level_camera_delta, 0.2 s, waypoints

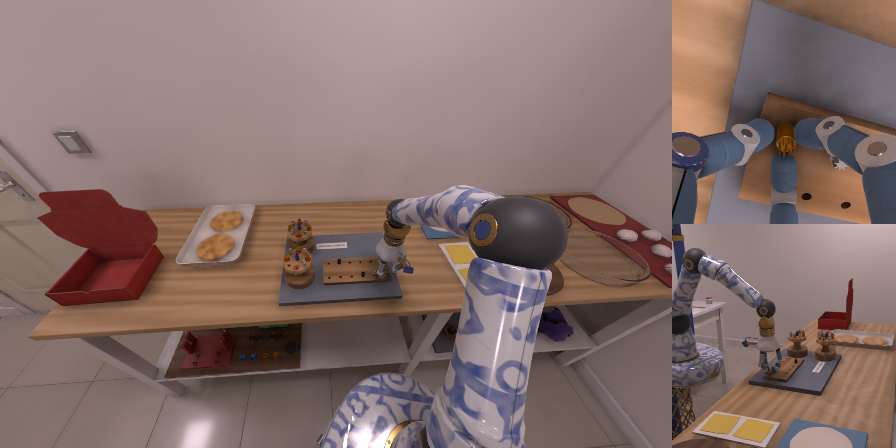R 168 630 477, 0 100 1, -99 0 15, 17, tips 0 -16 147, 14 8 147, -14 8 147. Base. Camera 686, 0 66 75, 100 0 0

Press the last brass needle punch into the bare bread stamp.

R500502500500500500491t500505500i495497500m505497500 B500501500
